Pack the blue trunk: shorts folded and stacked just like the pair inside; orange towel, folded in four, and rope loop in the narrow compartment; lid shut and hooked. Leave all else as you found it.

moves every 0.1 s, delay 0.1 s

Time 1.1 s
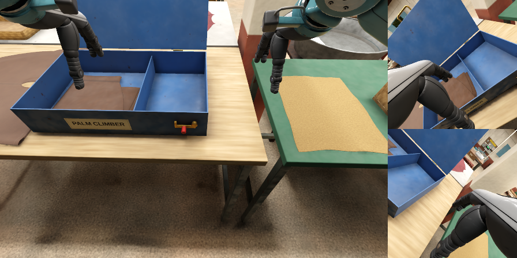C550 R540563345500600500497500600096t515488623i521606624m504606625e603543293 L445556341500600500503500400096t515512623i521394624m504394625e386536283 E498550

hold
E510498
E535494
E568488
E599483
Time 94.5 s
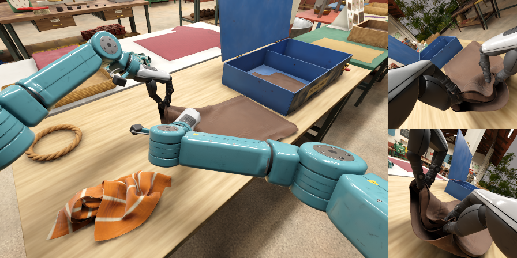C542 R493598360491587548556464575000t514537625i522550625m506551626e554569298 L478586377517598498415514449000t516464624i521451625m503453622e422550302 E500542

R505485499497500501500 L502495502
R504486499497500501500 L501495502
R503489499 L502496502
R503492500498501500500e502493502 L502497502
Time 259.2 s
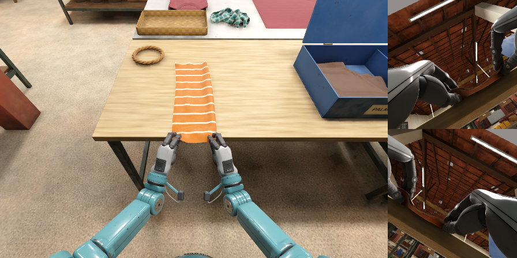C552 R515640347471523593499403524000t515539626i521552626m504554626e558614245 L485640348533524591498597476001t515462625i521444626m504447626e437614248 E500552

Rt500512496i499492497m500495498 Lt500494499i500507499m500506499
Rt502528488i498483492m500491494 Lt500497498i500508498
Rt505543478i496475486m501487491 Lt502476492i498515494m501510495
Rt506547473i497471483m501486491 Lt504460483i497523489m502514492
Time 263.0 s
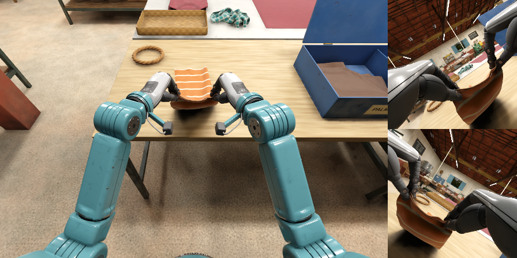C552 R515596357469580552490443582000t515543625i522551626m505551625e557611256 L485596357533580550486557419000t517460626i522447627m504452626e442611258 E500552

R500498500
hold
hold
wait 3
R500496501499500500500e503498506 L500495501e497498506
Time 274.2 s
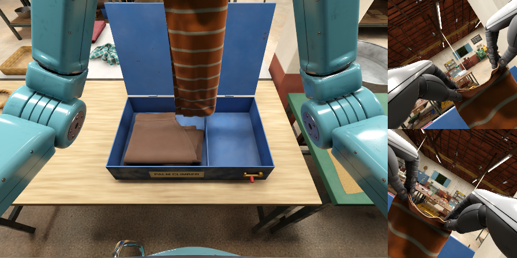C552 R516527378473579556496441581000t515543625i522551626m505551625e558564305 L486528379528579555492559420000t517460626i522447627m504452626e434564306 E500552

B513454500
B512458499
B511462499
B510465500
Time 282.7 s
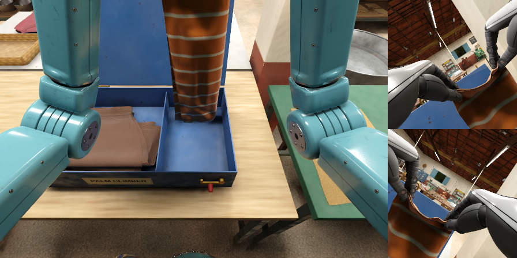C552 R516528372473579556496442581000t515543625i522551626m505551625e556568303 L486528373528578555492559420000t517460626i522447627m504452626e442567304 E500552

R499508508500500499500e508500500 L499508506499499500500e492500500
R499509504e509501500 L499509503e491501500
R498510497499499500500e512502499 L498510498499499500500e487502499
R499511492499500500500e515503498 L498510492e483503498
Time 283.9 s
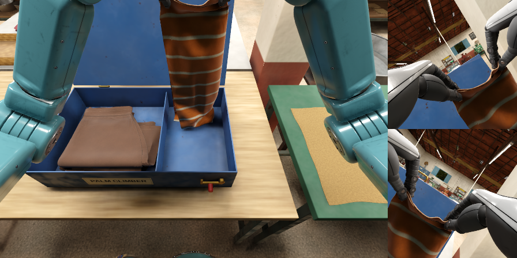C552 R515538366474581553495444583000t515543625i522551626m505551625e573568301 L485538366527581552494555417000t517460626i522447627m504452626e426568302 E500552

R500508488498500500500 L500508488
R500508489497500500500 L500508489498500500500
R500509489497500499500 L500509489497500500500
R500510489497500499500 L500510489497500500500
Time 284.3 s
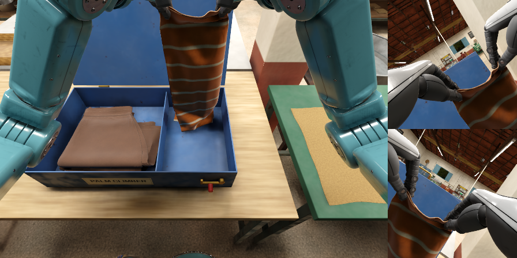C552 R515542360474582551495446584000t515543625i522551626m505551625e574571300 L485542361526582550494554416000t517460626i522447627m504452626e423570301 E500552

R500510489497500500500 L500510489497500500500
R500510489 L500510489
R500510489498500500500 L500510489497500501500
R500510490497500499500 L500510490497500501500
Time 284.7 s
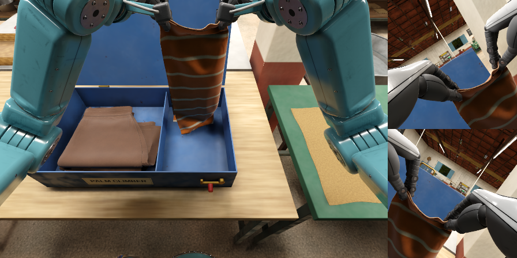C552 R515546356474584548495449586000t515543625i522551626m505551625e575573298 L485546356526584547494551414000t517460626i522447627m504452626e423573300 E500552

R500510490497500499500 L501510490497501500500
R500511490497500500500 L500511490
R500510491 L500510491498500500500
R500508493498500500500 L500508493498500500500
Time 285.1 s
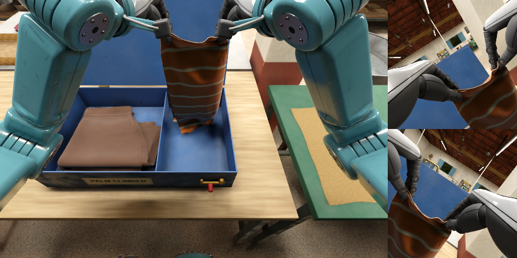C552 R514551351475586545495453588000t515543625i522551626m505551625e575576297 L485551351526586544493547412000t517460626i522447627m504452626e422575298 E500552

R500507495 L500507495498500500500
R500505496 L500505496
R500503498499500500500
hold
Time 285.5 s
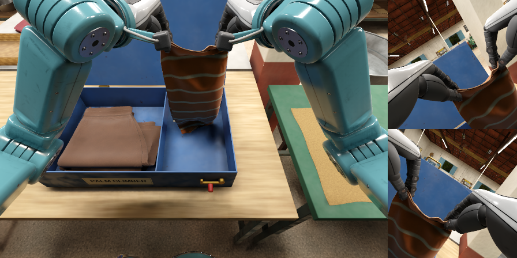C552 R514554349475587543494454589000t515543625i522551626m505551625e575578295 L485553349526587542493545411000t517460626i522447627m504452626e422577297 E500552

L500500500
hold
hold
hold
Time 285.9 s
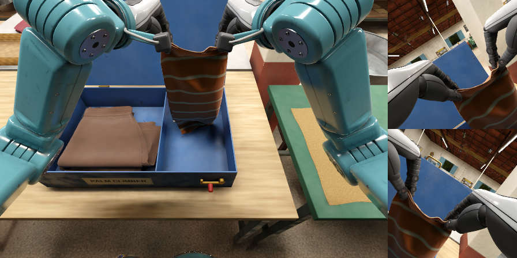C552 R514554349475587542494455589000t515543625i522551626m505551625e575578295 L485554349526587542493545411000t517460626i522447626m504452626e422577297 E500552

hold
R500497501501500500500 L500497501
R500493502 L500494502
R500489503501500500500 L500490504501500500500
R500487505501500500500 L500487505502500500500
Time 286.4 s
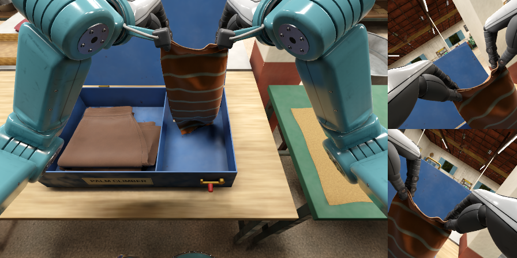C552 R514552349475587543494454589000t515543625i522551626m505551625e575577296 L485552349526587542493545411000t517460626i522447626m504452626e422577298 E500552

R500485507502500500500 L500484506502500500500
R500483508503500501500 L500483508502500500500
R500482509 L500483510503500500500
R500483510502500500500 L500483510503500500500
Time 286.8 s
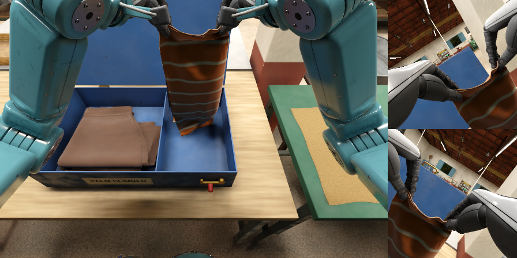C552 R514545352474585546494451587000t515543625i522551626m505551625e574573298 L485545352526585545493548413000t517460626i522447627m504452626e424573300 E500552

R500484510503501500500 L500484510502500500500
R500484510503501500500 L500484510502500500500
R500485511503500500500 L500485511503500500500
R500486512 L500486512503500499500
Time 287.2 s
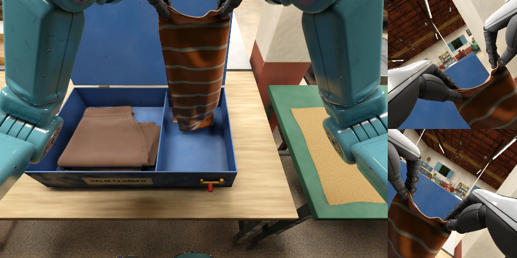C552 R514538357475584549495449586000t515543625i522551626m505551625e572569301 L485538357526584548493551414000t517460626i522447627m504452626e425568302 E500552

R500487512502500501500 L500487512502500499500
R500486512503500501500 L500486512502500500500
R500487513 L500487513502500500500
R500487514502500500500 L500487514502500500500
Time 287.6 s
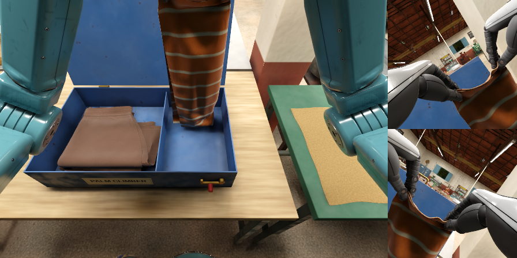C552 R515533362474582551495446584000t515543625i522551626m505551625e571565302 L485533362527582550493554416000t517460626i522447627m504452626e426564304 E500552

R500488515e500487504 L499488515
R500488516e505483504 L500488516501500500500
R501490517501500500500e508483503 L500490517e500488503
R501493517e505487502 L500493517502500500500e495487502
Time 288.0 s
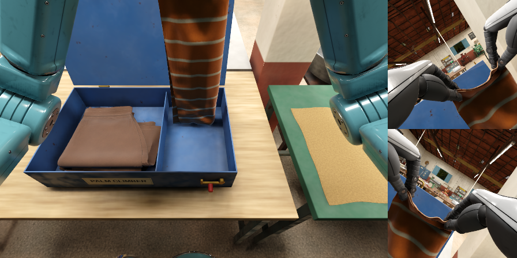C552 R515528369474581552495445583000t515543625i522551626m505551625e571559304 L485528369527582551493555417000t517460626i522447627m504452626e428560306 E500552

R501497518 L500497518e492487502
R500499519 L500499519e496490502
R500500520 L500500520
R501500520 L501501520
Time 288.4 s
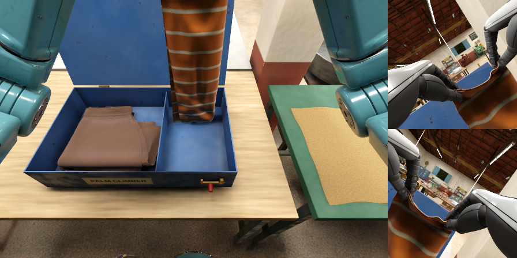C552 R515526376474581552495445583000t515543625i522551626m505551625e572555305 L485526377526581553493556417000t517460626i522447627m504452626e426554307 E500552

R501501519 L501501519
R501501518e501493501 L501501518e502491502
R501503515e504492500 L500503515e498491502
R501504512e505495500 L499504511e496494500
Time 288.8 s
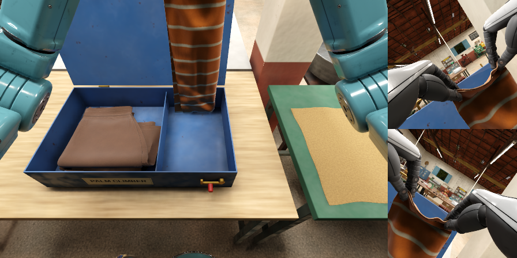C552 R515527384474581553495444583000t515543625i522551626m505551625e571552306 L486527384527581552493556417000t517460626i522447627m504452626e428552307 E500552

R500506507e503499500 L500506507e498499500
R500506504 L500506505
R500504502 L500505502
hold
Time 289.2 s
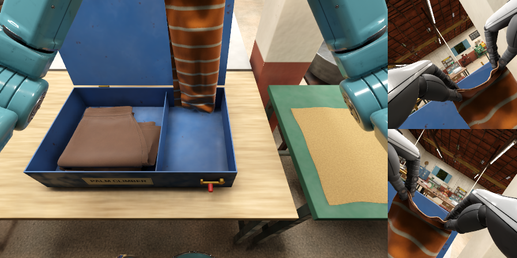C552 R515529387474581553495444583000t515543625i522551626m505551625e572551306 L485529387527581553493556417000t517460626i522447627m504452626e426551307 E500552

hold
hold
hold
hold
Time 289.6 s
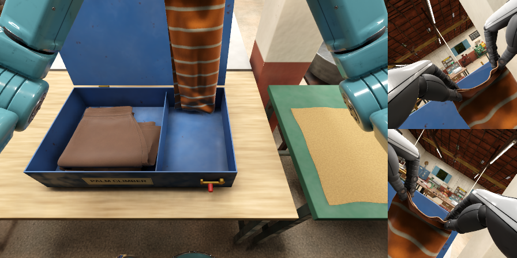C552 R515529387474581553495444583000t515543625i522551626m505551625e572552306 L485529387527581553493556418000t517460626i522447627m504452626e426551307 E500552

hold
R500500500
hold
hold
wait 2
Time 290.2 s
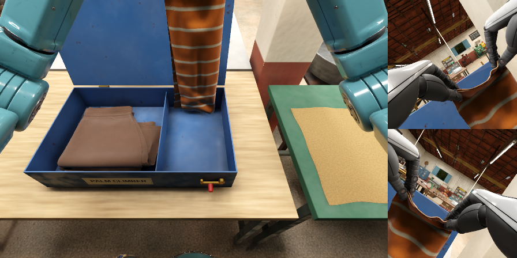C552 R515529387474581553495444583000t515543625i522551626m505551625e572552306 L485529387527581553493556418000t517460626i522447627m504452626e426551307 E500552

hold
hold
hold
R500499497 L500498498
R500497494501500500500 L500497495
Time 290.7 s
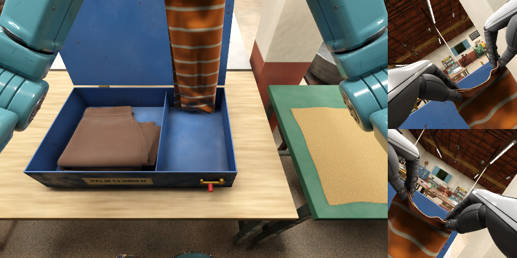C552 R515529387474581553495444583000t515543625i522551626m505551625e572552306 L485529387527581553493556418000t517460626i522447627m504452626e426551307 E500552

R500495491 L499495491
R499494488 L499495488
R499494485501500500500 L499494485501500500500
R499495483 L499495483
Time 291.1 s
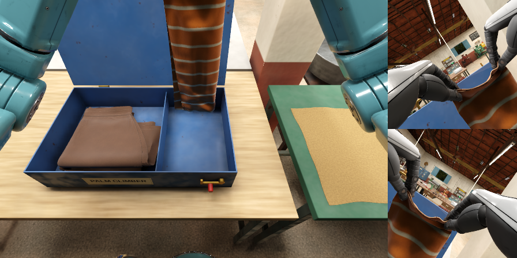C552 R515527383474580554495443582000t515543625i522551626m505551625e573552306 L485527383527581553493556418000t517460626i522447627m504452626e425551307 E500552

R499498482501500501500 L499497482501500500500
R499500482 L500500481
R500501482501500500500 L500501481
R500500482 L499500482501499500500
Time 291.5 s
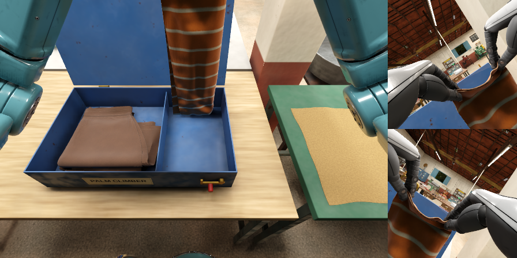C552 R515526374474579555495442581000t515543625i522551626m505551625e575554305 L485526374527580554493558419000t517460626i522447627m504452626e423554306 E500552

R500500481 L499499482
R500500481500500500500 L500500481
R500500481501500500500 L501500481500501500500
R500500481 L500500481
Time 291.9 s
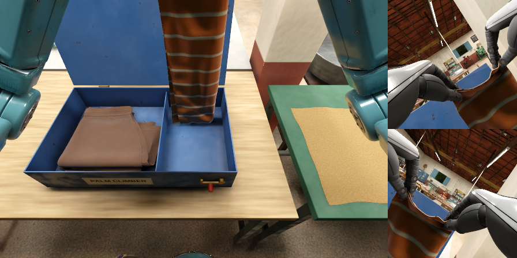C552 R515526368474579556495441581000t515543625i522550626m505551625e576556304 L485526368526579555494559419000t517460626i522447627m504452626e421555306 E500552

R500500481 L500500481501500500500e494501498
R500500481501500500500 L500500481
R500500481 L500500481501500500500
R500500481 L501500481
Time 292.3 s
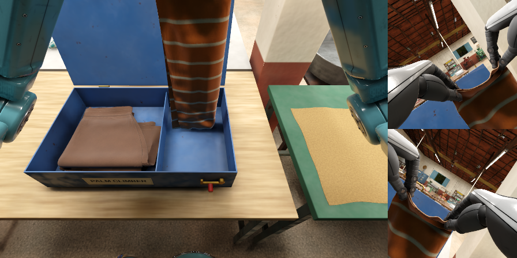C552 R515526360474578557495440580000t515543625i522550626m505551625e578557303 L485526360527578556494560420000t517460626i522447627m504452626e419556305 E500552

R500500481 L500500481
R500500481501500500500e503499499 L500500481500500500500
R500500481e504498499 L500500481501500500500
R500500481 L500500481
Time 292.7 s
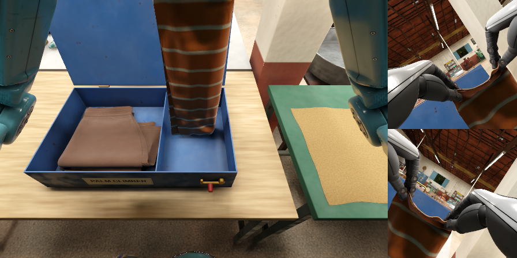C552 R515527352474577558495439579000t515543625i522550626m505551625e579558303 L485526352527577557493561421000t517460626i522447627m504452626e419557305 E500552

R500500481 L500501481
R500500481501500500500 L500500481501500500500
R500500480 L500500481
R500500480 L500500481
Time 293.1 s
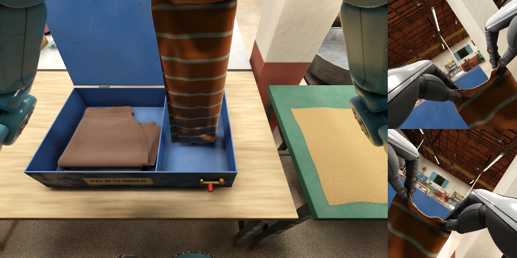C552 R514527343473576559495438578000t515543625i522550626m505551625e579558303 L485527344527576559494562422000t517460626i522447627m504452626e419557304 E500552

R500499481501500500500 L501500481
R500500482 L501500481501500500500
R500501481501500500500 L501500481
R500502481 L500501481501500500500
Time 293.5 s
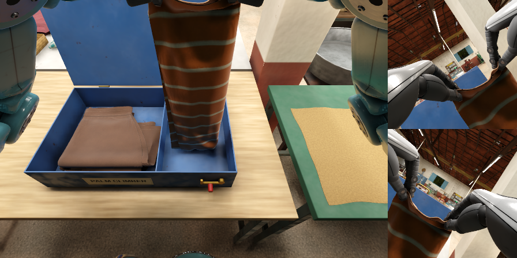C552 R514527335473576560495437577000t515543625i522550626m505551625e578557303 L485527336527576559494563423000t517460626i522447627m504452626e420557305 E500552

R500502483501500500500e500495502 L500502483e498494501
R500502486e504493501 L500503486501500500500e495492501
R500502489e505492501 L500502489e495492500
R500502492e504493500 L500502492e496493500
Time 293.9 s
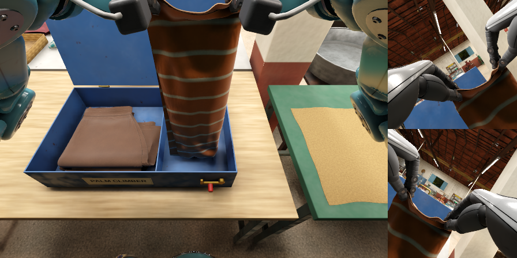C552 R514527329473575561495436577000t515543625i522550626m505551625e578556304 L485527329527575561494564424000t517460626i522447627m504452626e420554305 E500552

Re503496500 L500501496e497495500
hold
hold
hold
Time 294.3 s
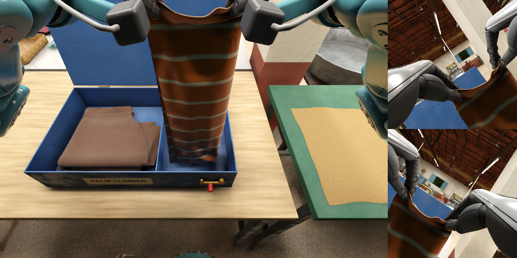C552 R514528327473575561495436577000t515543625i522550626m505551625e579554304 L485528327527575560494564423000t517460626i522447627m504452626e418553305 E500552

hold
R500502500501500500500e504499499 L500502500
R500505501e507498498 L500505501e493499498
R500508502e509499497 L500508502e489498497
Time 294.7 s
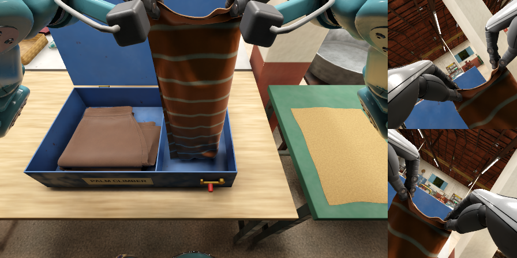C552 R514528327474575561495436576000t515543625i522550626m505551625e580554304 L485528327527575560494564423000t517460626i522447627m504452626e418553305 E500552

R500509502e509501497 L500509502e489500496
R500511504e508505496 L500511504e492505496
R500511506499500500500e506507496 L500511506e493508496
R500510508 L500510508499500500500
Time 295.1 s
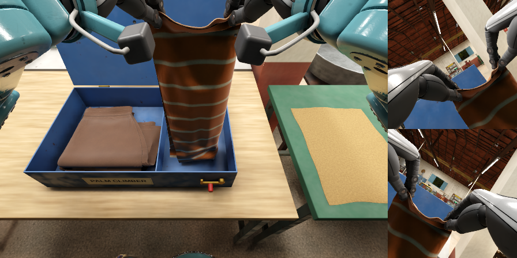C552 R514532329474575561495436576000t515543625i522550626m505551625e584554302 L485532329527575560494564423000t517460626i522447627m504452626e414553304 E500552

R500509510498500500500 L500509510498500500500
R500508511 L500508512
R500507513498500500500 L500507513499500500500
R500506514 L500506514499500500500
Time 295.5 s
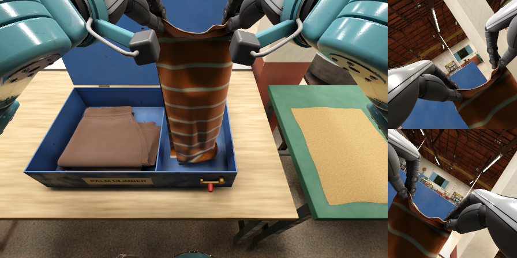C552 R514536333474576559495438578000t515543625i522550626m505551625e586557301 L485536333527576559494562422000t517460626i522447627m504452626e412556303 E500552

R500506515499500500500 L500506514498500500500
R500507514499500500500 L500507514
R500508513498500500500 L500507513499500500500
R500508512 L499508512499500500500
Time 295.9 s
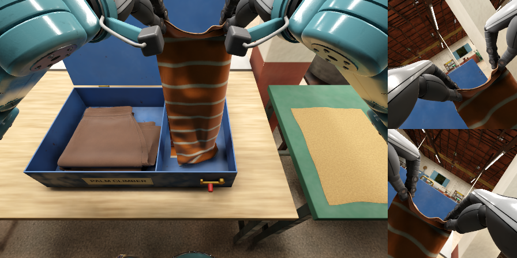C552 R514539339474578557495439579000t515543625i522550626m505551625e587560299 L485539339527578557493561421000t517460626i522447627m504452626e411559301 E500552

R501508512 L499508512499500500500
R501508512499501500500 L500508512499500500500
R500508512 L500508512499500500500
R500508512499500500500 L500508512499500500500
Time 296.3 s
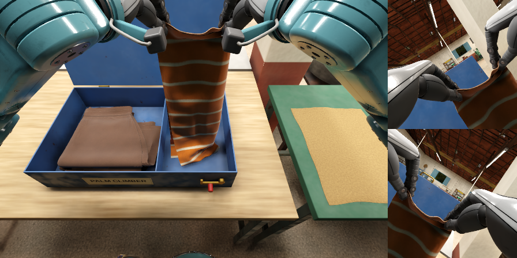C552 R515542344474579556495441581000t515543625i522550626m505551625e588562298 L485542344527579556493559420000t517460626i522447627m504452626e410561300 E500552

R500508511 L500508511499500500500
R500508511499500501500 L500509511499500500500
R500509511 L500509511499500500500
R500509512499500500500 L500509512499500500500
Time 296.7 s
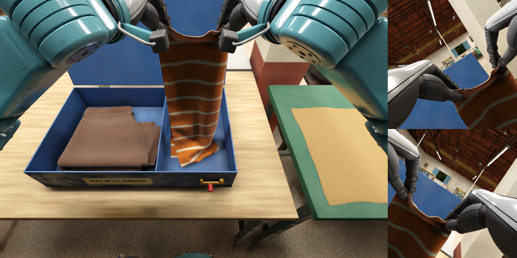C552 R515546349474579555495442581000t515543625i522550626m505551625e588564297 L485546349527580554493558419000t517460626i522447627m504452626e409563299 E500552

R500509511 L500509511499500500500
R500508510499500500500 L500508510499500500500
R500507508499500500500 L500507508499500500500
R500505506 L500505507
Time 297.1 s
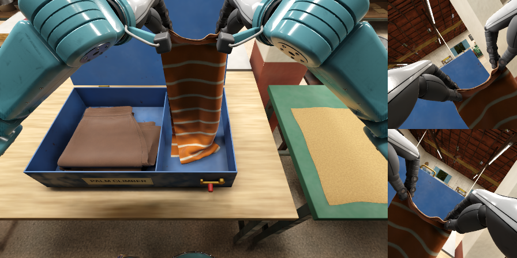C552 R515549353474580554495443582000t515543625i522551626m505551625e589566297 L485549353527580553493557418000t517460626i522447627m504452626e409565298 E500552

R500504505 L500503505
hold
L500501500
hold
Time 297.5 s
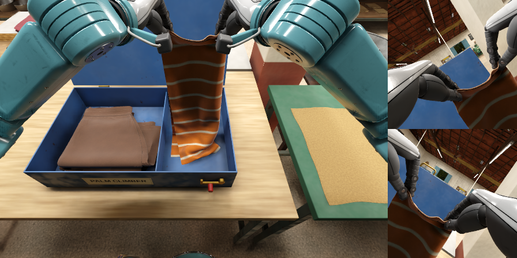C552 R515551355474580553495444582000t515543625i522551626m505551625e589567296 L485551355527581553493556418000t517460626i522447627m504452626e409566298 E500552

L500500500
hold
hold
hold
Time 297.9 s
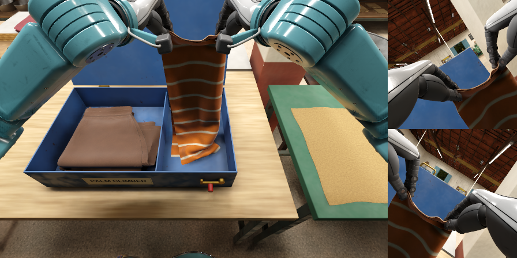C552 R515551355474580553495444582000t515543625i522551626m505551625e589567296 L485551355527581553493556418000t517460626i522447627m504452626e409566298 E500552

hold
hold
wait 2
R500497497 L500497497
R500494494501500500500 L500494494501500500500
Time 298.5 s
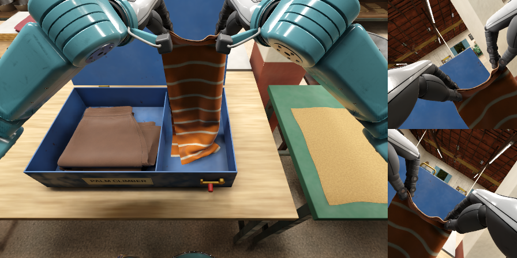C552 R515551355474580554495444582000t515543625i522551626m505551625e589567296 L485551355527581553493556418000t517460626i522447627m504452626e409566298 E500552

R500489490502500500500 L500490490502500500500
R500486487503500500500 L500486487503500500500
R500483485503500500500 L500483485503500500500
R500481484504500501500 L500481483504500499500
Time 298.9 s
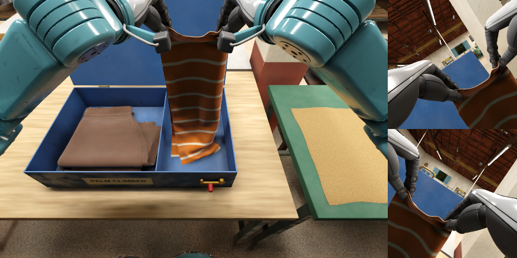C552 R515547351474579555495442581000t515543625i522550626m505551625e588565297 L485547351527579555493558419000t517460626i522447627m504452626e409565299 E500552

R500479483504500501500 L500479483504500499500
R500479484504500500500 L500479484504500500500
R500479485504500500500 L500479486504500500500
R500478486504500500500 L500479487504500500500
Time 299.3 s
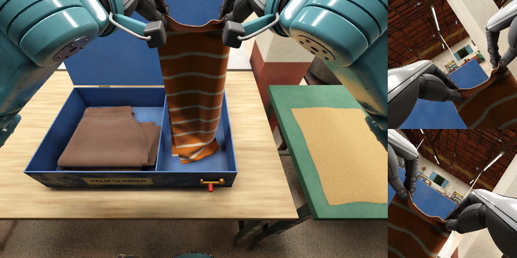C552 R515538344474576560495437578000t515543625i522550626m505551625e587562299 L485538345528576559494563423000t517460626i522447627m504452626e411561301 E500552

R500477487505500500500 L500478487504500500500
R499477488506500500500 L500477487506500500500
R500478489507500501500 L500477489507500500500
R500477489508500501500 L500477490508500499500
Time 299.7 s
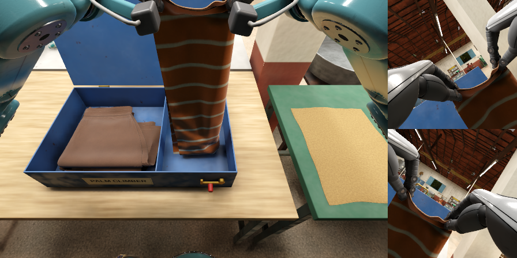C552 R514529339474571565495432573000t515543625i522550626m505551625e585557301 L485529339528571565494568427000t517460626i522447627m504452626e412556303 E500552

R500476490508500501500 L501476490508500499500
R500476491509500501500 L500476490509500499500
R500476492509500501500 L500476491509500500500
R500476492509500500500 L500476492509500500500e500485502
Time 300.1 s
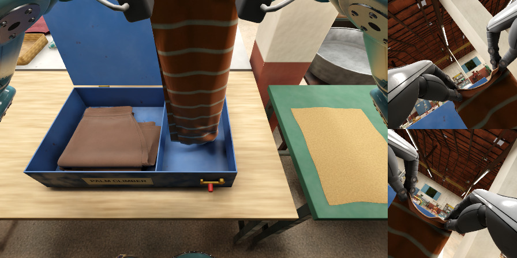C552 R514519335473563573496423564000t515543625i522550626m505551625e584552302 L485518335529563572495577436000t517460626i522447627m504452626e414551304 E500552

R500475492509500500500 L500475493509500499500e500484501
R500476493508500501500i496471483 L500476493508500499500
R500478494508500501500 L500478494507500499500
R500481496507500501500 L500481496507500499500
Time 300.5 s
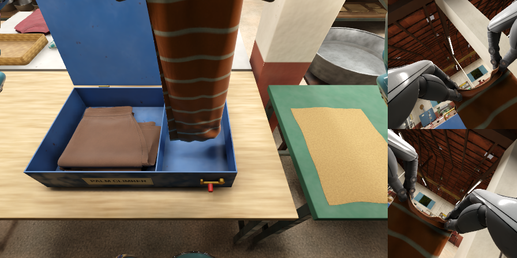C552 R514508332472553580497416554000t515543625i522550626m505551625e583547304 L485508332529553580496584446000t517460626i522447627m504452626e414545305 E500552

R500486497505500500500e502490500 L500485498506500500500
R500490498504500500500 L500490498504500500500
R500494499 L500495499
hold
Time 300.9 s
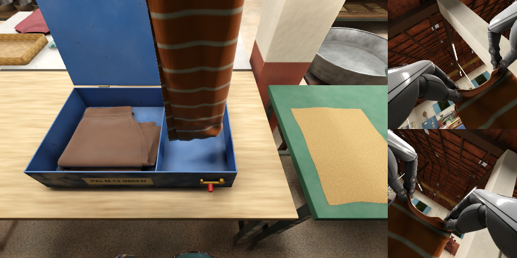C552 R514501331472546584497412547000t515543625i522550626m505551625e583543304 L485501331529546584496588453000t517460626i522447627m504452626e415542305 E500552

hold
hold
hold
hold
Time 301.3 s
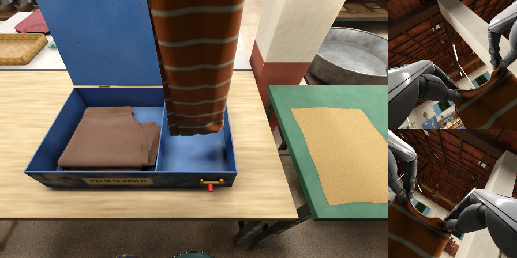C552 R514501331472546584497412547000t515543625i522550626m505551625e583543304 L485501331529546584496588453000t517460626i522447627m504452626e415542305 E500552

B497500500
B488500500
B475500500
B462500499
